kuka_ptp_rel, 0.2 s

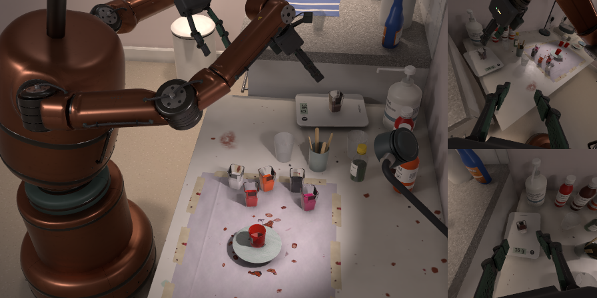R joints 108 27 -45 57 -117 84 23, 831 95 194, 52 25 -82, 43 -90 0, 71. L joints 67 75 -6 127 -86 82 22, 538 139 231, 53 -53 -67, -71 -71 0, 64. Torso joints 159. Camera 835 -1296 1073, -15 74 -65, 99 16 -4

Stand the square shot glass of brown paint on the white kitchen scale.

R: PTP_REL {A1 0.03, A2 0.12, A3 0.01, A4 0.15, A5 0.08, A6 0.09, A7 0.05}
L: PTP_REL {A1 0.05, A2 -0.01, A3 -0.04, A4 0.00, A5 -0.01, A6 0.01, A7 0.02}
